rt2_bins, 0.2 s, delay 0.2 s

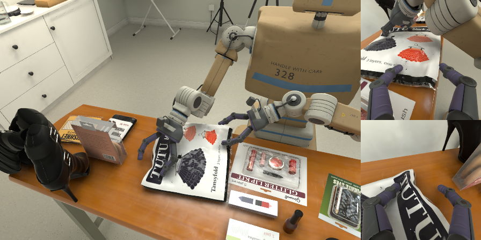R 625 -412 33, 79 -28 -55, -33 -94 0, 82, tips 0 -53 145, 0 45 147. L 429 -229 34, 34 -83 -45, -94 -34 -7, 78, tips 0 47 145, 0 -48 147. Camera 969 -143 595, -67 -30 -68, -36 93 -7

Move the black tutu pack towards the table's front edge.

0 128 128 128 128 128 128 108 128 129 128 128 128 128 128 128 128 128 128 128 110 128 128 128 128 128 128
